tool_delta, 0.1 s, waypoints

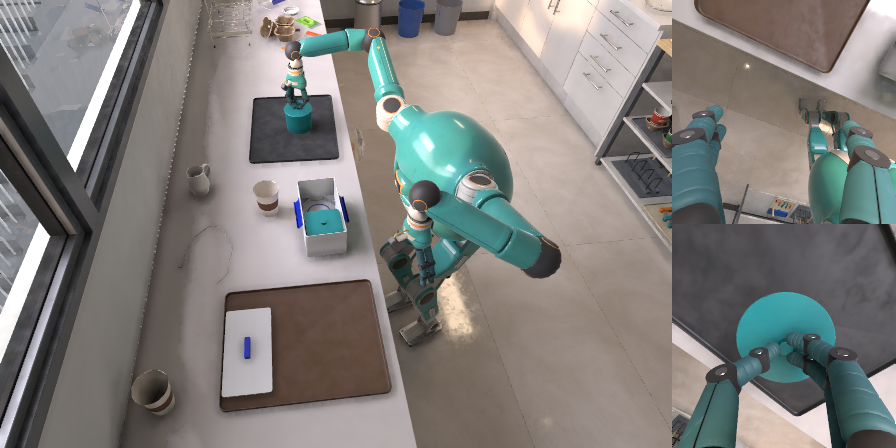R -158 1082 1613, 0 100 -1, -83 0 56, 6, tips 0 -13 145, 12 10 147, -12 10 146. L 198 960 726, 0 100 0, -45 0 89, 126, tips 0 75 145, 12 -74 147, -12 -74 147. Base. Camera 2025, 0 75 66, 100 0 0

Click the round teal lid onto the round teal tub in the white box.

R500500507500500500494t500518492i500486494m500487494 L500500500 B500500500
